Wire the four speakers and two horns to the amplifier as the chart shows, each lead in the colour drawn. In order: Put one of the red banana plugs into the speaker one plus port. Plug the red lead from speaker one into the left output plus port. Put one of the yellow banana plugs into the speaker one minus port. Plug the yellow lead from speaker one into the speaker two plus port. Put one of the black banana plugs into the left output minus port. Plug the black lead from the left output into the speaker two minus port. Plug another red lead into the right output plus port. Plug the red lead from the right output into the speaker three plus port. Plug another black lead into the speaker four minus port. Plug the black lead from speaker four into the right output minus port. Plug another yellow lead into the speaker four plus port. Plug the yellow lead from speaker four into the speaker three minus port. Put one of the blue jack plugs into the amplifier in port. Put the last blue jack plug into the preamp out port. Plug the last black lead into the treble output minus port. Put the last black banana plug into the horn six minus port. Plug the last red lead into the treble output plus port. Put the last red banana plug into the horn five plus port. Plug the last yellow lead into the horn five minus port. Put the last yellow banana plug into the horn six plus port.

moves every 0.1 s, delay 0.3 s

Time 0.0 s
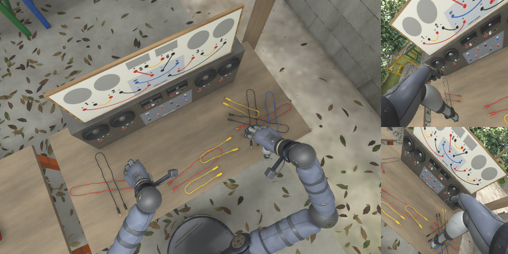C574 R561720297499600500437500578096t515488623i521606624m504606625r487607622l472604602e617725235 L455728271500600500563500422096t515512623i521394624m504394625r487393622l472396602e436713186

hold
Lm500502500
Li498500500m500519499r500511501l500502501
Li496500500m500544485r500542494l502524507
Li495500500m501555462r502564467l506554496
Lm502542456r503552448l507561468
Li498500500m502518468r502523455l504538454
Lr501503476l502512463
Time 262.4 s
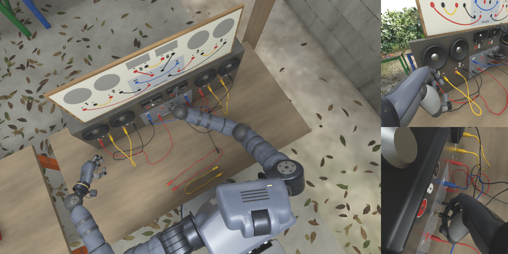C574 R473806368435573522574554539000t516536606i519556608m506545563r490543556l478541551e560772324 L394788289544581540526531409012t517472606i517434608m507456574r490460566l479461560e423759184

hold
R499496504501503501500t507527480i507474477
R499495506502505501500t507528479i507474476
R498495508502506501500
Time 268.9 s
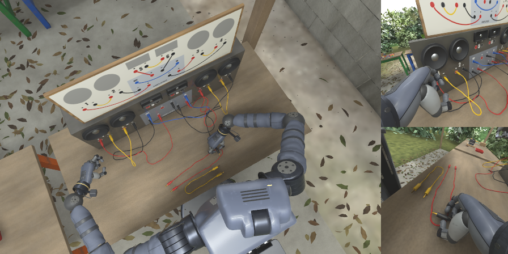C574 R537839315518593469413500451012t517528607i517566608m506544574r490540566l478539559e617759332 L394788289544581540526531409012t517472606i517434608m507456574r490460566l479461560e423759184

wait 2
Rt500504500i501495500
hold
Ri501495500
Rt500502500i500495500
Rt500502500i500495500
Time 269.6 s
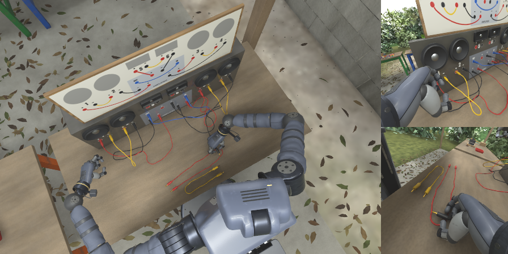C574 R537839315518593469413500451007t517531607i518563608m506544574r490540566l478539559e617759332 L394788289544581540526531409012t517472606i517434608m507456574r490460566l479461560e423759184

Rt500502500i500495500
Ri501495500
Rt500504497i501495497r500500499
Rt502514491i503486490m500500497r500500497l500500498
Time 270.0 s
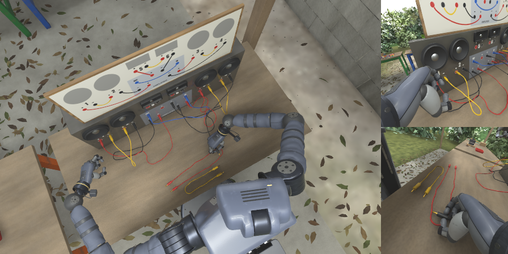C574 R537839315518593469413500451003t517533607i518558608m506544574r490540566l478539559e617759332 L394788289544581540526531409012t517472606i517434608m507456574r490460566l479461560e423759184

Rt503523484i505480483l501500497
Rt504523485i505479483m500500497r500500497
Rt503525484i505477482m500500497r500500497l501501498
Rt503521488i505480486m500500497r500500497l501501498
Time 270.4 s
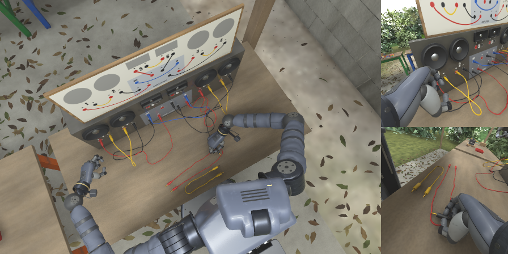C574 R537839315518593469413500451000t518534606i519556608m507544572r490540564l479539557e617759332 L394788289544581540526531409012t517472606i517434608m507456574r490460566l479461560e423759184

Rt502516491i504483489m500500497r500500497l500500498
Rt501512493i503487491m500500497r500500497l500500498
Rt501511494i503488492m500500497l500500498 L500499500
R500495500m500500497r500501497l500501498e500495500 L500495500e500495500
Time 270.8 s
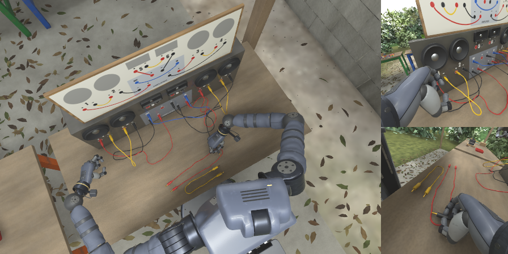C574 R537839315518593469413500451000t518535606i518556608m507544568r490540561l479540555e617759332 L394788289544581540526531409012t517472606i517434608m507456574r490460566l479461560e423759184

R500487500e500486500 L500487500e500487500
R500479500m500501498l500501498e500479500 L500479500e500480500
R501474500e501476501 L501474500e499476499
R501474500m500501498r499501499l500501499e502477501 L501474500e499476499
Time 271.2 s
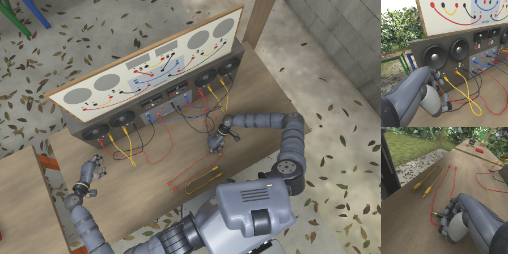C574 R536836315518593469413500451000t518535606i518556608m507544565r490541557l479541552e617756332 L394785289544581540526531409012t517472606i517434608m507456574r490460566l479461560e423757184

R500478500e501479500 L500477500e500479499
R500480500e500480500 L500479500e500480500
R500480500r500502499e500480500 L500480500e500480500
R500483500e499481499 L500483500e501481500
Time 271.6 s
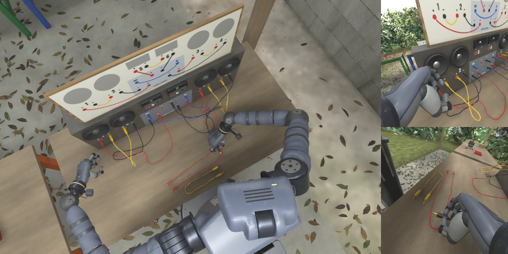C574 R537825315518594469413500451001t518535606i518556608m507545562r490541556l478542551e617746333 L394774289544581540526531409012t517472606i517434608m507456574r490460566l479461560e423747183

R500490500e498486499 L500490499e502486501
hold
hold
L500500501
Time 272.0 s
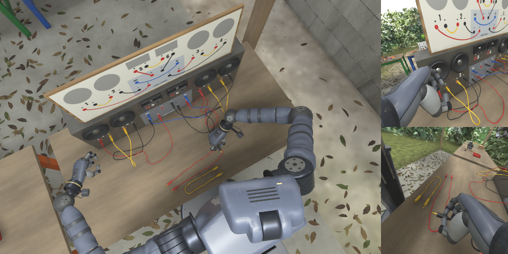C574 R537819315518593469413500451001t518535606i518556608m507545562r490543556l478542551e617739332 L394767289543581540526531409012t517472606i517434608m507456574r490460566l479461560e423739184

hold
hold
R500495500500503500500
R499491501500507499500
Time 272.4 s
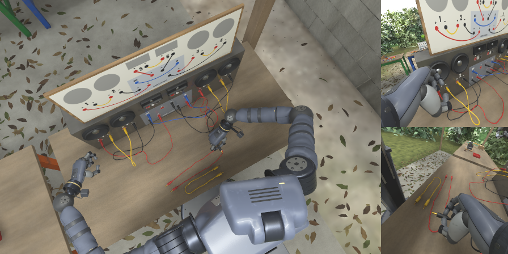C574 R537819315518593469413500451001t518535606i519556608m507545562r490543556l478542551e617739332 L394767289544581540526531409012t517472606i517434608m507456574r490460566l479461560e423739184

R499490503500514498500
R499490504500520496500
R498489505500523493500
R498489506500525491500
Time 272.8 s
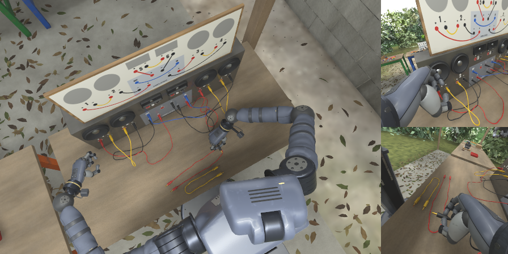C574 R536816316516593467408502461001t518535606i519556608m507545562r490543556l478542551e620737332 L394767289544581540526531409012t517472606i517434608m507456574r490460566l479461560e423739184

R498489507500525490500
R497488507499524489500
R496488508497524487500e498490506
R496488509495525486500e496491507
